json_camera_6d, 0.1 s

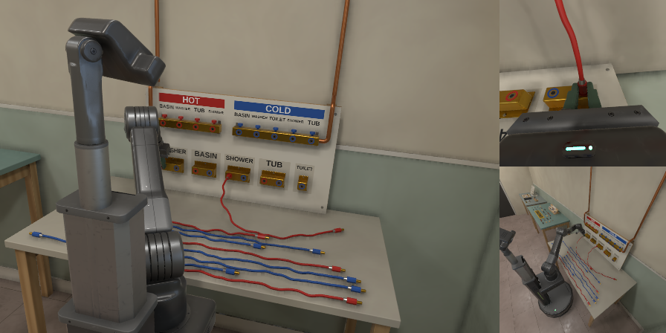R -394 -5 1687, 4 71 70, -97 -13 19, 16. Base. Camera 1531, 6 -94 -34
{"arm": {"position": [-0.394, -0.005, 1.687], "rotation": [-0.228, 0.692, -0.685, -0.973, -0.129, 0.193], "gripper": 0.016}, "base": [0.000, 0.000, 0.000]}

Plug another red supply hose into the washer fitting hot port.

{"arm": {"position": [-0.391, -0.012, 1.698], "rotation": [-0.226, 0.712, -0.664, -0.973, -0.132, 0.190], "gripper": 0.000}, "base": [0.000, 0.000, 0.000]}
